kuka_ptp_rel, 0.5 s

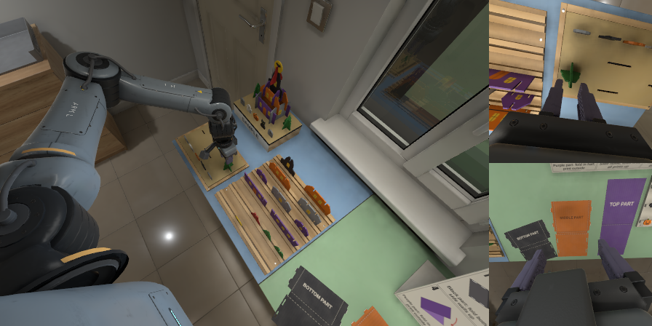R joints -35 129 8 125 -46 9 143, 370 -385 254, 0 0 -100, 0 -100 0, 94. L joints 75 64 -104 99 -64 -11 115, 421 390 104, 1 1 -100, 15 99 1, 28. Torso joints 550. Base. Head 47 63. Camera 203 47 838, 31 34 -89, 74 -68 0

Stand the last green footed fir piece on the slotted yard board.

R: PTP_REL {A1 0.09, A2 0.02, A3 0.01, A4 0.00, A5 -0.04, A6 0.08, A7 0.01}
L: PTP_REL {A1 4.33, A2 -2.39, A3 -2.04, A4 7.71, A5 -2.97, A6 -0.88, A7 -3.19}
